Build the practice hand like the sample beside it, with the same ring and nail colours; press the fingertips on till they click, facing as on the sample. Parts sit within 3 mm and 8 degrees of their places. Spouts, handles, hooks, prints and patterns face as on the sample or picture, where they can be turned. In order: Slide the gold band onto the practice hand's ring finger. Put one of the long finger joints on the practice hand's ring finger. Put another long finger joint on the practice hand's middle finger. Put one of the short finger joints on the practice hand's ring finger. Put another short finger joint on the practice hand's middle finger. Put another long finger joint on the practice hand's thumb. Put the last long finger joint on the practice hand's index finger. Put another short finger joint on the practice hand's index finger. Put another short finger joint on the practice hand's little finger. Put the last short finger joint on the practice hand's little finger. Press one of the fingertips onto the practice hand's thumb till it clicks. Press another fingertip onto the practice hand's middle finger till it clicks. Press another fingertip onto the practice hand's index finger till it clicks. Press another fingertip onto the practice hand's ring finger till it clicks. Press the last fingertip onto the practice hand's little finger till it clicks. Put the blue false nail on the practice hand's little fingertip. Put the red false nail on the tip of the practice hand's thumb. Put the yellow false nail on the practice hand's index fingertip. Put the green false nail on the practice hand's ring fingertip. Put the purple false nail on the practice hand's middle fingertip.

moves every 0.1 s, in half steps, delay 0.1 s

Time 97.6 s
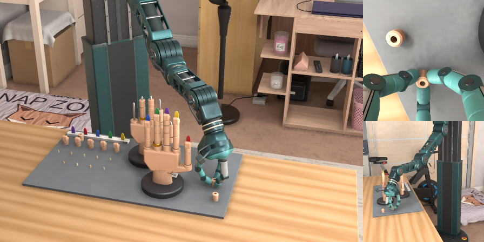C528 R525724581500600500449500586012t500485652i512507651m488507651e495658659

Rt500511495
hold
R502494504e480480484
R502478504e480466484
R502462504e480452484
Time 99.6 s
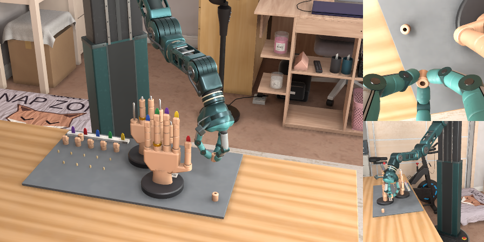C528 R524701581500600499449501586012t500485652i512507651m488507651e494640660

R466458536502486502500i489492494m511492494
R451448547500482502500i489492494m511492494
R441440555500480500500i489492494m511492494
R437436557502478500500i489492493m511491493
R437436559502474502500i489492493m511491493
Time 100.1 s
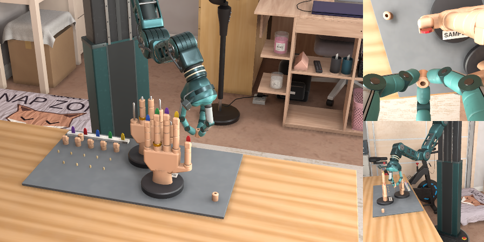C528 R511686593501600499437501577012t500485651i512507651m488507651e486652668

R437442559502472502500i489492493m511491493
R435448561502474502500i489492494m511491493
R431454563504478502500i489492494m511491493
R435464559504482502500i489492494m511491493
R445476551502486502500i489492493m511491493
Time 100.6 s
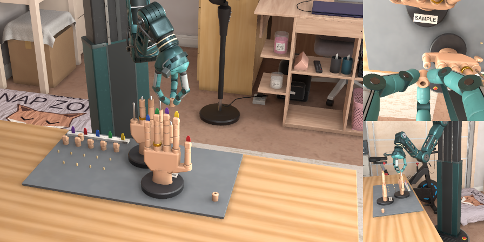C528 R492671609500600499421501561012t500485651i512507652m488507651e477657672

R466486534502492502500i489492493m511491493
R486496516502496502500i489492493m511491493
R498500504i489492493m511491493
Ri490492493m511491493
R504502500502500500500i490492493m511491493
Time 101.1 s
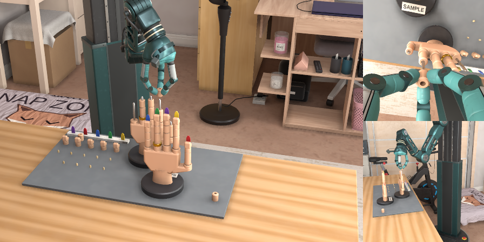C528 R485668616500600499417500556012t500485651i512507651m488507651e472659674

Ri490492494m511491493
Ri490491494m511491493
R506508502t500508496i493493496m508492495
R506518502t500507497i495495497m505494496
R504524502t500505498i496496498m504495498
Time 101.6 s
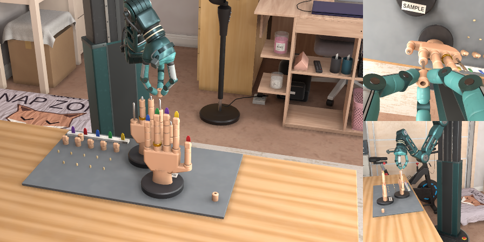C528 R485669616500600500417500556012t500485651i512507651m488507651e472659674

R504524500500496500500i498496498m503496498
R504526500500490500500t500504498i498497499m502496498
R504526502500482500500i499497499m502496498
R504522502500478502500i499497499m501497498
R504520500500476502500t500503499i499497499m501497499
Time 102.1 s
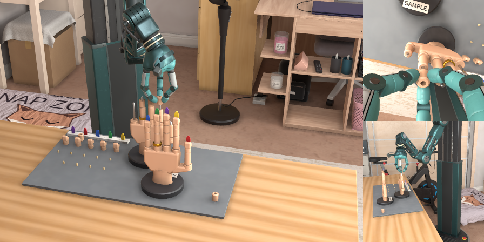C528 R485675616500600500412500548014t500485652i513508652m487507651e471661677

R504520500500482500500i499497499m501497499
R504520502i499497499m501497499
R504516502t500501500i499499500m501499500
Rt500500499i501500500m500500499
Rt500499500m499500500
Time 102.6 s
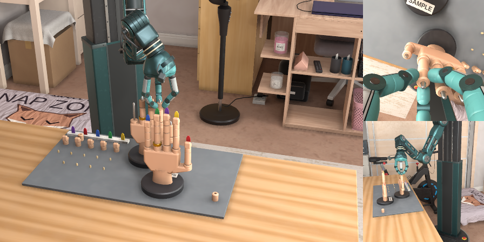C528 R485679616500600500408500539015t500484652i514508652m486508652e470662678

Rt500498500i502501500m498501500
Rt500498500i502501500m498501500
hold
Rt500498500i502501500m499501500
Rm499501501
hold
Rm499501501
Rt500499500
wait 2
R504492502
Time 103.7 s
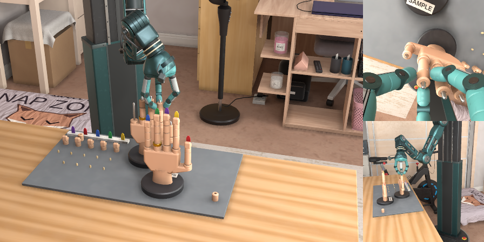C528 R485679616500600500408500539023t500480652i517510652m483510652e470662678

R504478502500502502500i501500500
R506462498500512500500
R510452496500524500500t500499500i501501500m499501500
R528458482500518500500t500498500i502501500m498501500
R552474465498500500500m498501500
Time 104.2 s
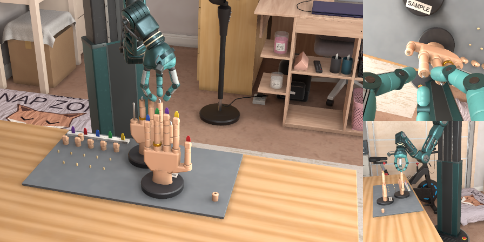C528 R485672615500600500412500548024t500480652i518510652m483510652e471660675

R573490447496500500500
R583498435494512500500
R585504425492522500500
R579510419492526500500
R569516415492526498500
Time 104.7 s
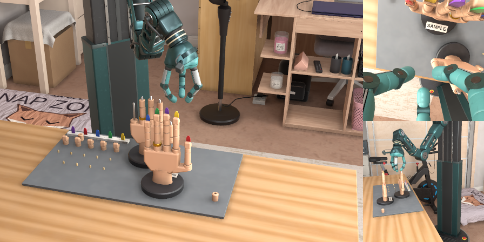C528 R503668600501600496417503556028t500478652i519511652m481511652e481651666

R561520409490526498500
R557524405490528498500
R555526405492528498500
R547524415492524498500
R539520431492518498500
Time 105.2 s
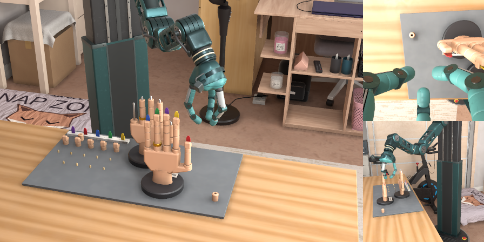C528 R520672575500600490433507574028t500478652i519511652m481511652e492637656

R525514456494512498500
R512508482496506500500
R504506498
R504502500498502500500
hold
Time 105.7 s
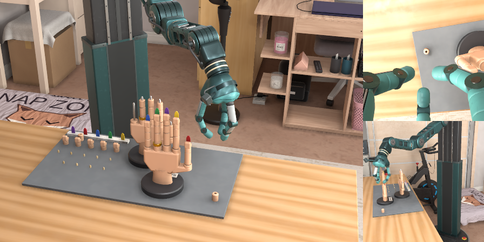C528 R525675564499599487441510580028t500478652i519511652m481511652e496625650

hold
hold
R502504504
hold
hold
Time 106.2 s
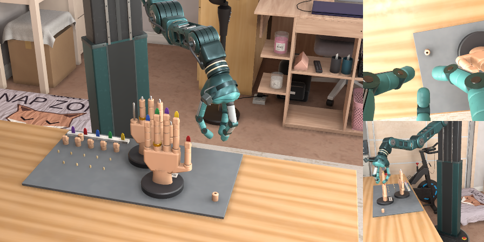C528 R526675564500599486441511580028t500478652i519511652m481511652e496624650

hold
hold
R502510504e472498484
R502522504e472510484
R502534504e472522484
R502542504e472530484
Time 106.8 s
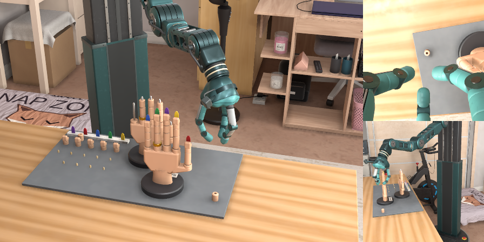C528 R526678564500599486441511580028t500478652i519511652m481511652e496627650

R502552504e472534484
R502560504e474534484
R502554504e474532484
R502544504e474532484
R502546504e474532484
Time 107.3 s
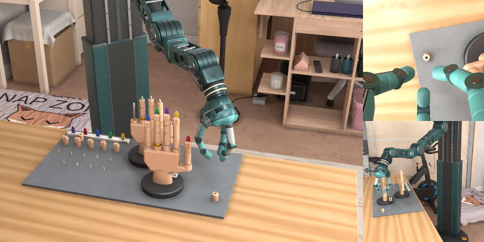C528 R525692564500599487441511580028t500478652i519511652m481511652e496639650

R502546504e474532484
R502544504e474532484
R502544504e474532486
R502544504e476530486
R502542504e476530486
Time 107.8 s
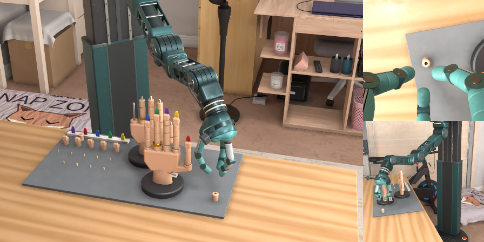C528 R525704564500599487441511580028t500478652i519511652m481511652e496651650

R502542504e476530486
R502542504e476530486
R502540504e476530486
R502534504e476530486
R502524504e476520486
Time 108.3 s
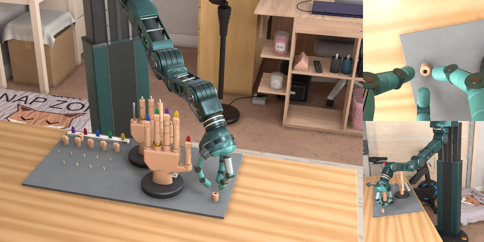C528 R525715564500599486441511580028t500478652i519511652m481511652e496662650

Re476504486
hold
hold
hold
hold
R502524504500500500500
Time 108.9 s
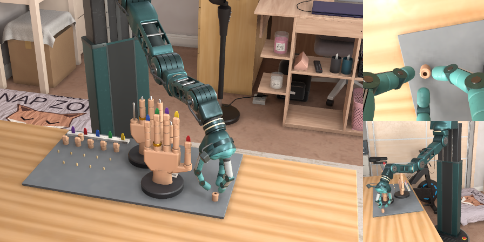C528 R525716564500599486441511580028t500478652i519511652m481511652e496666650

R502542506
R500542508
R502530506
R502518504
hold
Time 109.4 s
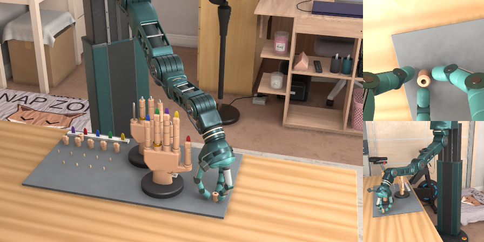C528 R525724564500599487442511580028t500478652i519511652m481511652e496667651

hold
Rt500502500i498499500m502499500
Rt500504500i496498500m504497500
hold
Rt500504500i496498500m505497500
Rt500504500i496498500m504498500
